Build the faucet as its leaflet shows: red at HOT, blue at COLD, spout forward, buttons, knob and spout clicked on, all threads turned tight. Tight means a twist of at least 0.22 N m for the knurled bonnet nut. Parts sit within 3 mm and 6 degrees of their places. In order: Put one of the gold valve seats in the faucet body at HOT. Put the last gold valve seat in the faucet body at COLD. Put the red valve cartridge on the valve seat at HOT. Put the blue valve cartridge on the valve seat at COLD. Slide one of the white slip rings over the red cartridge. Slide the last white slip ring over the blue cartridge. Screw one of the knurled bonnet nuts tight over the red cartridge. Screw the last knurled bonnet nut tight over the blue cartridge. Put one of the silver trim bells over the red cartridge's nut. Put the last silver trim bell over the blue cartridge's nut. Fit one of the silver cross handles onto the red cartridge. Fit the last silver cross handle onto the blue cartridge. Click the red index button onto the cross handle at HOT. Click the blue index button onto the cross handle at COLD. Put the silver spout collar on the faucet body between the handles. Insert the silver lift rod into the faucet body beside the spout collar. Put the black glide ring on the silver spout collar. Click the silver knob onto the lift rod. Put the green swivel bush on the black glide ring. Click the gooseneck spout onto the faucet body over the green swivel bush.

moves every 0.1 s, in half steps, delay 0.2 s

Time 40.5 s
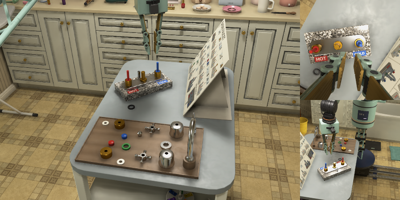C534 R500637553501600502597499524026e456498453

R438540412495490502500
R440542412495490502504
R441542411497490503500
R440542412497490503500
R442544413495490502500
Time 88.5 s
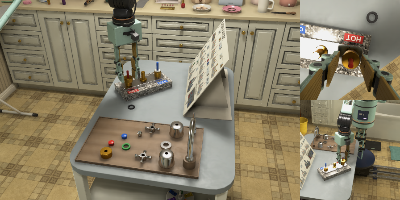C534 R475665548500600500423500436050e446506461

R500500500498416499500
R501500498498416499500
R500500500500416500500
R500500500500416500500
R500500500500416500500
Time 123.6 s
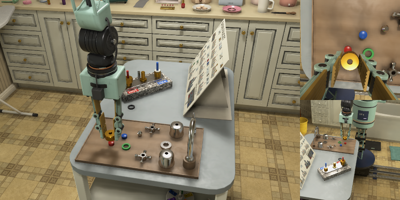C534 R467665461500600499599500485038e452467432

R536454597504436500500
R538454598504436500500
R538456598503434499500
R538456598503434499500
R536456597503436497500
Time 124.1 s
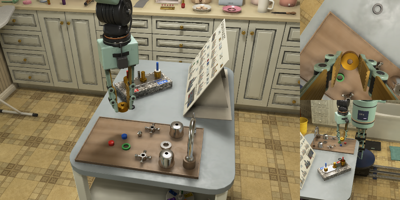C534 R477653486500600498590501543038e452468433

R538456598504436500500
R538456598504434500500
R538456598504434500500
R536456597505436498500
R537456595503436497500
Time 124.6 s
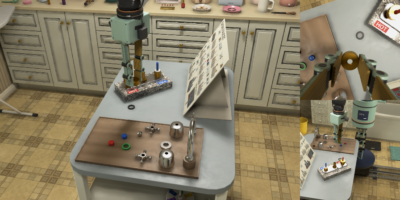C534 R487641511499600498550502587038e453474437

R538456598503434499500
R538458598503434499500
R540458598504436500500
R540460598504436500500
R540468598504434500500
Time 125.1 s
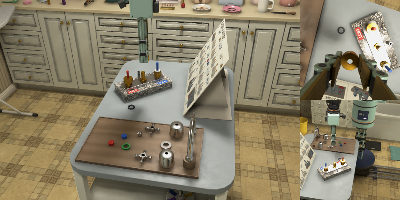C534 R496630536500600498493502600038e456486446

R540484598504434500500
R537518590505440498500
R532554582505448498500
R523590556505464498500
R513608530505482498500
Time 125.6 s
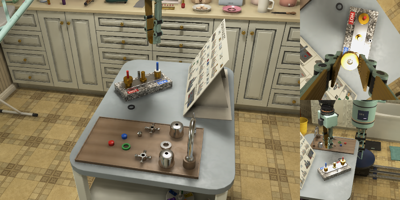C534 R506626560499600498440501580038e461513459

R505604509
R501590503
R500568500
R501550498
R501526498
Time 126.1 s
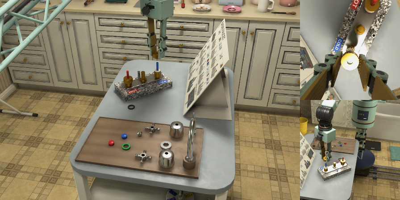C534 R508649565500600499430500572038e463529463

hold
R500500500500500500500
hold
hold
hold
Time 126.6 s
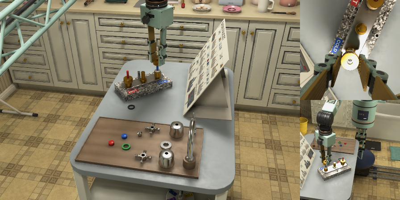C534 R508654565500600500431500572038e463530464

R500502500
R498506499
R498510499
R498512499
R500512500
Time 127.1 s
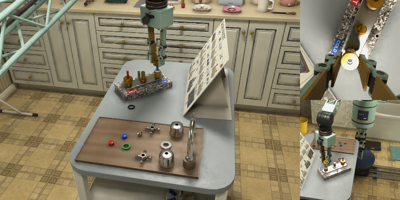C534 R508655565500600500431500572038e463530464

R500512500
R500512500
R500512500
R500512500
R500512500
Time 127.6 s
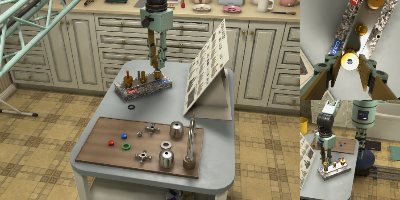C534 R508659565500600500431500572038e463532464

R500512500
R500510500
R500510500
R500510500
R500512500
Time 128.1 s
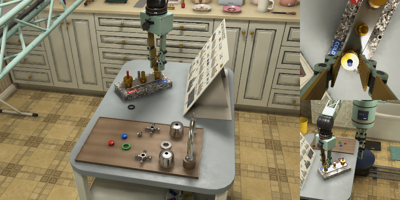C534 R508662565500600500431500572038e463534465

R500510500
R500512500
R500512500
R500508500
hold
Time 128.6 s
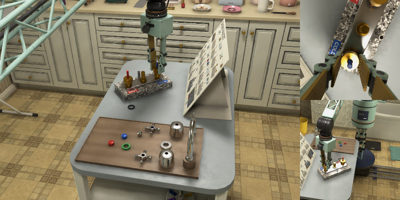C534 R508665565500600500431500572038e464536465

hold
R500502500500534500500
R500502500500568500500
R500502500500584500500
R500502500500586500500
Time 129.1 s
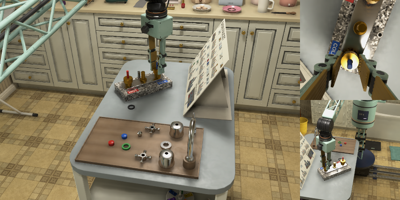C534 R508665565500600500449500586038e464537465

R501502498500586500500
R501502498500584500500
R501502498500584500500
R501502498500584500500
R499502497500586500500
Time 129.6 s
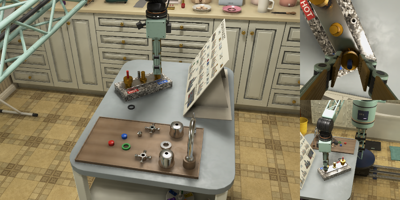C534 R508665566500600500523500597038e464537465

R499502497500584500500
R499502497500584500500
R501502498500584500500
R501502498500586500500
R499500497500586500500
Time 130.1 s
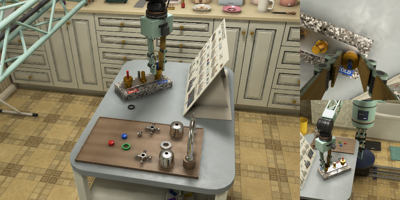C534 R508665566500600500584500554038e464537465

R499500497500584500500
R499500497500584500500
R499500497500584500500
R499500497500584500500
R499500497500584500500
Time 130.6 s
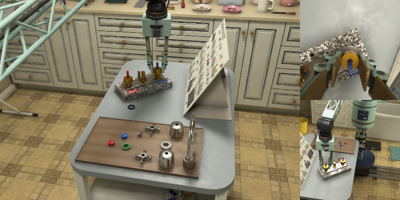C534 R508665566500600500598500480038e464536465

R499500497500584500500
R499500497500586500500
R499500497500586500500
R499500497499584502500
R499500497499584502500
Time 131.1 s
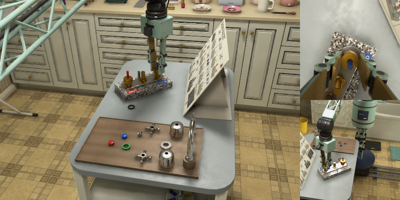C534 R508665566500600500556500417038e464536465

R499500497500584500500
R498500499500580500500
R498500499500562500500
R498500499500542500500
R498500499500530500500
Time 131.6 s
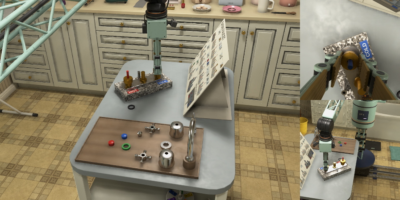C534 R508665565501600500489500401038e464536465

R498500499500528500500
R498500499500528500500
R498500499500528500500
R498500499500526500500
R498500499502534501500
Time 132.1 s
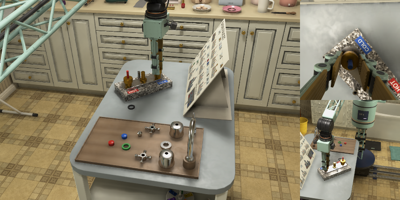C534 R508665565501600500463500407038e464536465

R498500499502554501500
R498500499500574500500
R498500499500584500500
R498500499500586500500
R498500499500584500500
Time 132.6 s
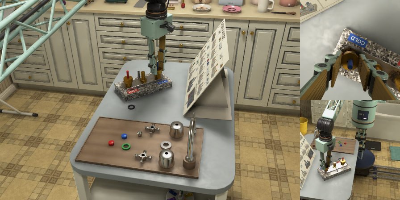C534 R508665565500600500421500439038e464536465

R498500499502584501500
R498500499502584501500
R498500499500570500500
R500500500500538500500
hold
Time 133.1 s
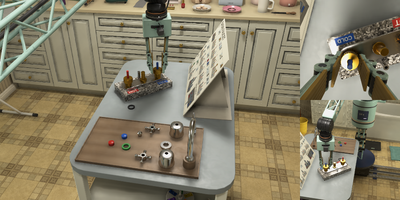C534 R508665565500600500400500507038e464536465

hold
R498500499500498500512
hold
hold
hold
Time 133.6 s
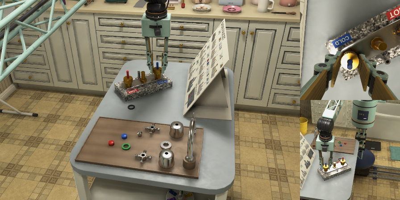C534 R508665565500600500401500512040e464536465

R502500501500496500500
R502500501500470500500
R500500500500438500500
R500500500500418500500
R500500500500414500500
